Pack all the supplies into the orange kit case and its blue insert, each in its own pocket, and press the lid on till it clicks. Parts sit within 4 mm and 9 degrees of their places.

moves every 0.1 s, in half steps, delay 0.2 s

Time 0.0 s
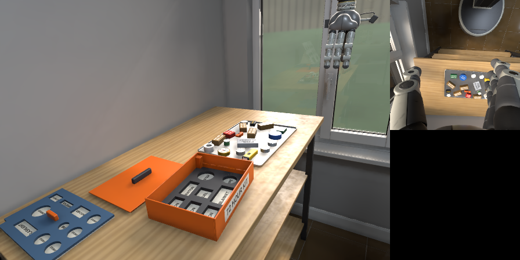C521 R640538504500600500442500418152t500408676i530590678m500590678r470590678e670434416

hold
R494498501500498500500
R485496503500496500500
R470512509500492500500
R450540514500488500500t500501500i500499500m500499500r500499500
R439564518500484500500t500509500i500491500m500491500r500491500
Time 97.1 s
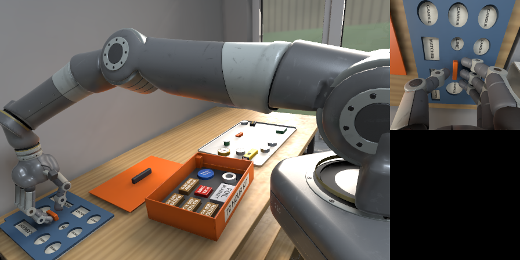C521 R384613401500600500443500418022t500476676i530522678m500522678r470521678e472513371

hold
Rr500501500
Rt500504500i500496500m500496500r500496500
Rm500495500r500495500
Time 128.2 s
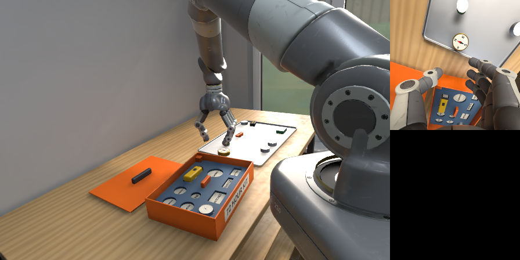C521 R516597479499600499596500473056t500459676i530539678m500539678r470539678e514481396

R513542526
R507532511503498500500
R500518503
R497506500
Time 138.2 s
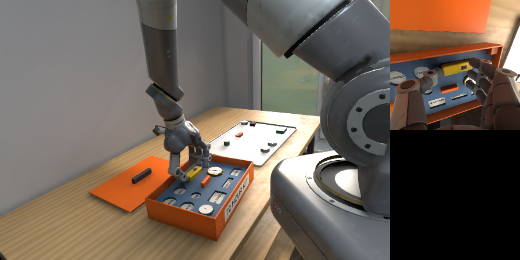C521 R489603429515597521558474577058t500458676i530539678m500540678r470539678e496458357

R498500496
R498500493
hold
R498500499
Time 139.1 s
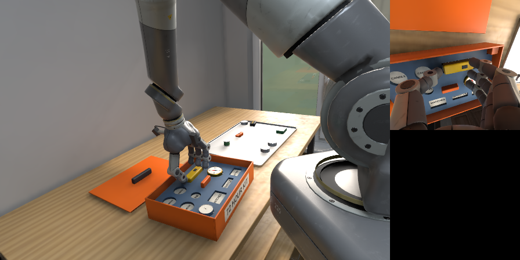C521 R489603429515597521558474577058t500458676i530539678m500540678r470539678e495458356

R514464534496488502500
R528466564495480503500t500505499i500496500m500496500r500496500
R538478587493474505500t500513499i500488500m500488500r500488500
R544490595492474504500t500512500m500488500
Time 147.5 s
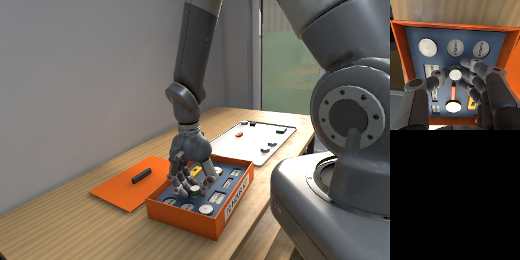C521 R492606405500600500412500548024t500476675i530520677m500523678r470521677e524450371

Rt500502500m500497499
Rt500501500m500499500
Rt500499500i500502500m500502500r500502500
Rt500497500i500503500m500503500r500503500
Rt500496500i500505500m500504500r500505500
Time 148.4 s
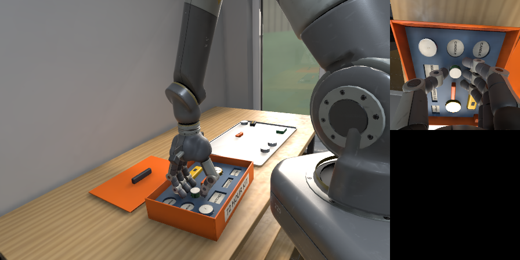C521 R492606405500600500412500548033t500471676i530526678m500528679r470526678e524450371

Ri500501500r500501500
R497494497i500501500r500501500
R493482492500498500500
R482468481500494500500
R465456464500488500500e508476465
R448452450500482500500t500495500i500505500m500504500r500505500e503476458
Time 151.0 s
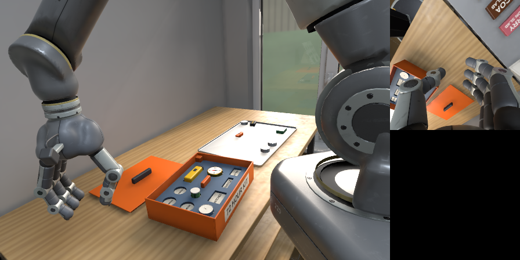C521 R441574356500600500400500493043t500466676i530532678m500532679r470532678e515441345

B467501478
B457502470
B449503468
B442503467
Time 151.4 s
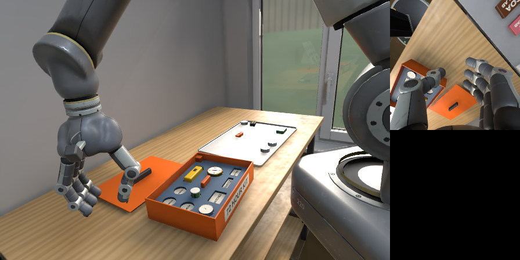C521 R455575361500600500400500495043t500466676i530532678m500532679r470532678e529441348

B438504468
B436504468
B436504471
B439504474
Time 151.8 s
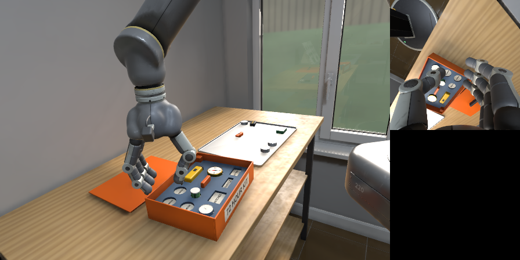C521 R485574375500600500400500504043t500466676i530532678m500532679r470532678e558441356

B444504477
B451504482
B460503488
B470503494
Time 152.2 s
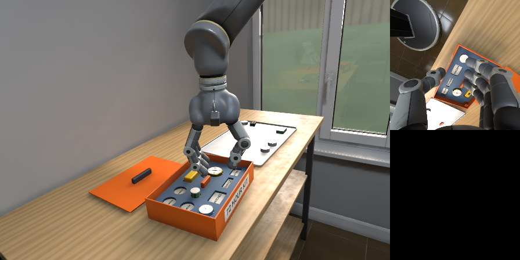C521 R515574386500600500401500512043t500466676i530532678m500532679r470532678e586441361

B481503497
B492503501
B499503498
B502502487
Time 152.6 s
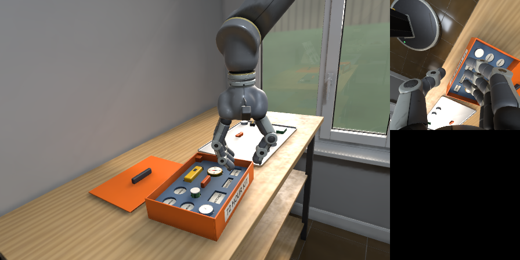C521 R525574387500600500401500513043t500466676i530532678m500532679r470532678e596441362

R500500500 B504502476
R503500503 B505502467
B505502458
B506502450
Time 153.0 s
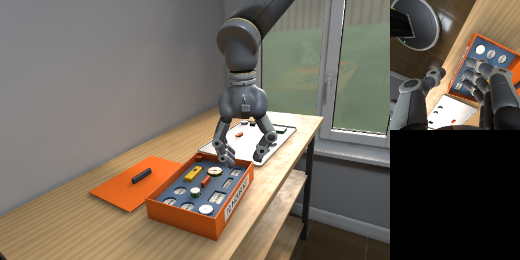C521 R527574394500600500402500519043t500466676i530532678m500532679r470532678e596441364

B507502444
B508502438
R499500502 B509502432
B510502426
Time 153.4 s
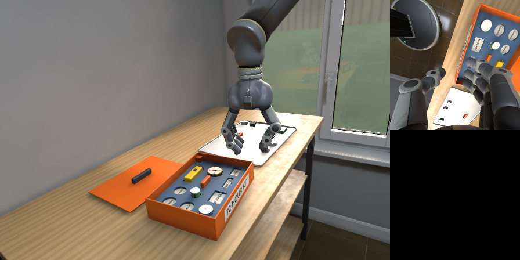C521 R536574412500600500406500534043t500466676i530532678m500532679r470532678e599441372

R502500501 B511502421
B512502417
B512502414
R502500501 B512502412
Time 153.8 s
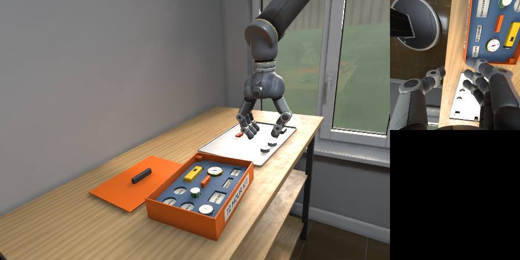C521 R553574434500600500416500554043t500466676i530532678m500532679r470532678e606441381

B512502413
B512502414
B512502415
B512502418
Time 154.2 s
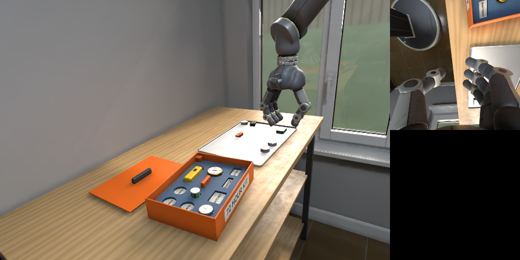C521 R577574454500600500432500573043t500466676i530532678m500532679r470532678e615441390

B511502423
B510502427
R498498499 B509502434
B508502441
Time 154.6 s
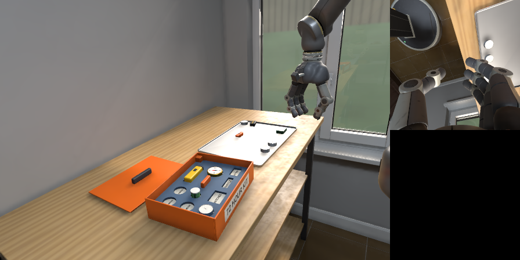C521 R602574467500600500449500586043t500466676i530532678m500532679r470532678e625441395

B507502449
B506502457
R498500499 B504502466
B503502475
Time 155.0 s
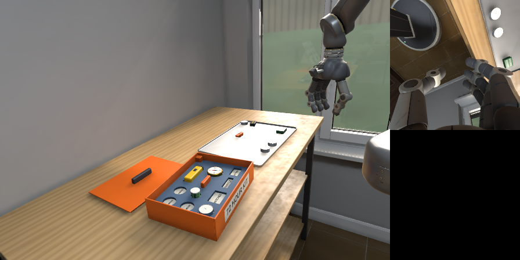C521 R620574472500600500463500593043t500466676i530532678m500532679r470532678e632441397

B502502486
R497500500
hold
hold
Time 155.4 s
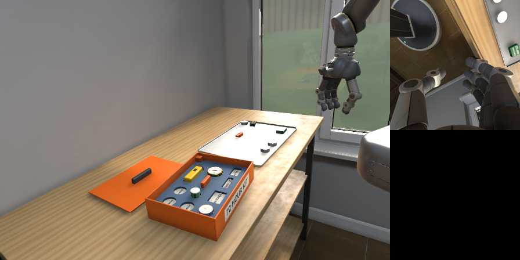C521 R626574473500600500468500595043t500466676i530532678m500532679r470532678e635441398

hold
hold
hold
hold
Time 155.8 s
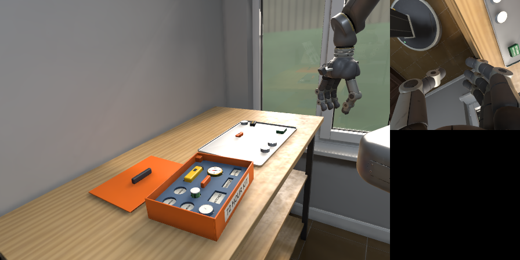C521 R626574473500600500468500595043t500466676i530532678m500532679r470532678e634441398

R495492509500504500500 B500500500
R491488521500510500500
R479500542500518500500
R468516562500526500500t500496500i500504500m500504500r500504500
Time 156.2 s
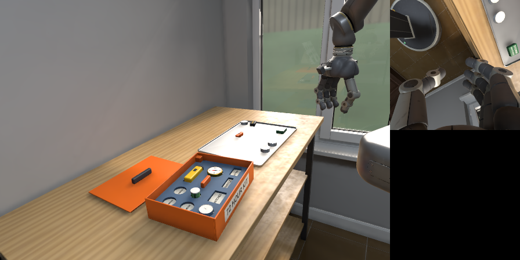C521 R625573475500600500471500596043t500466676i530532678m500532679r470532678e634441399

R462532575500532500500t500492500i500508500m500508500r500508500
R460540581500534500500t500493500i500507500r500507500
R460544578500536500500
R460544578503536500500
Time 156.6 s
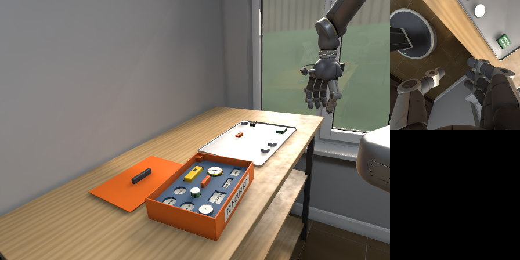C521 R617579491500600499494501600055t500460676i530538678m500538679r470538678e631451413

R462546579503534500500
R462548579503534500500
R462548579503534500500
R460548578503534500500
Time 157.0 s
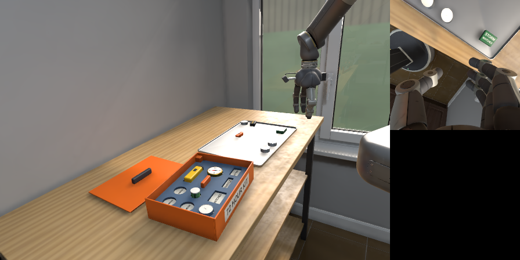C521 R609589509500600499522501598058t500459676i530540678m500540679r470540678e624465429

R460548578503534500500e470584553
R461548577503534500500
R467546566503530500500
R474540554503524500500
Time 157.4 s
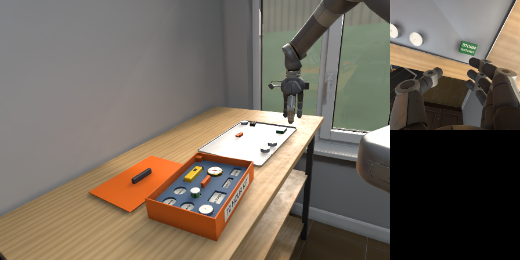C521 R600600526500600499547501588058t500459676i530540678m500540679r470540678e616484441

R481532539504516501500
R488524524503510503500
R497512510
R500504503
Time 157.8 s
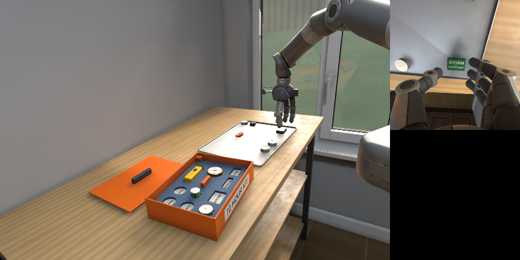C521 R596608535500600499558501581058t500459676i530540678m500540679r470540678e612499446

hold
hold
hold
R500508500
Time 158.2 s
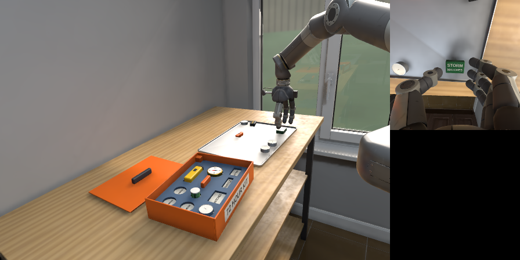C521 R596608535500600500559500581058t500459676i530540678m500540679r470540678e612499447

R500518500501498498500
R500526500
R500526500
R500520500
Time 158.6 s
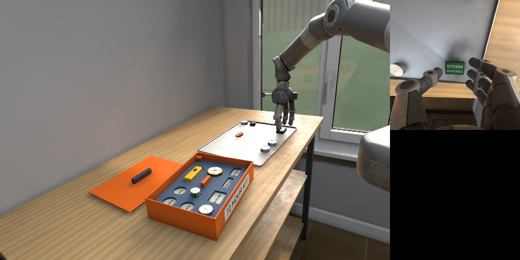C521 R596612535500600500558500581058t500459676i530540678m500540679r470540678e612501447

R500514500
R500508500
hold
hold
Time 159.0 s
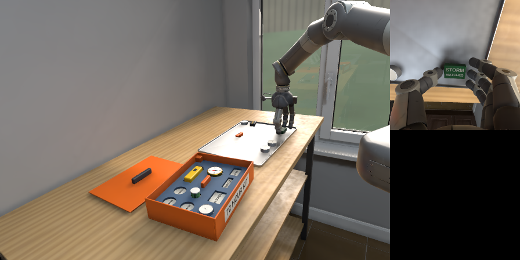C521 R596615535500600500558500581058t500459676i530540678m500540679r470540678e611503448

hold
R500502500t500505500i500495500m500494500r500495500
hold
R500502500t500501500i500499500m500499500r500499500
Rt500505499i500498499m500498499r500498499
Rt500508498i500496499m500495498r500497499
